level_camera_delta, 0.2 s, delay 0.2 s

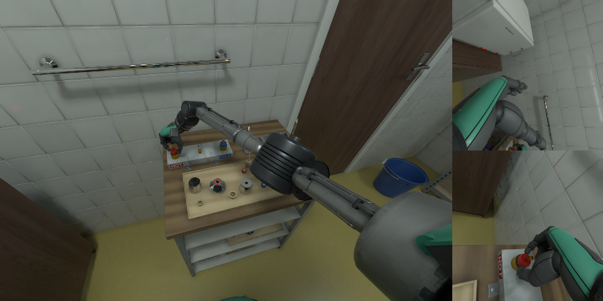R -194 479 503, 0 100 1, -95 0 32, 18, tips 15 24 125, 16 69 126, 6 45 70, -9 41 62, -21 40 56. L -509 109 -19, 25 -17 95, 86 -41 -30, 96, tips 15 12 123, 21 -106 124, 4 -106 125, -13 -107 122, -28 -104 102. Base. Head -16 38. Camera 549, 2 69 73, 100 -3 0

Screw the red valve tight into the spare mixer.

R500500500500500500485t484511499i515489499m500500499r500500499l501500499 L500500500 B500500500 E500500
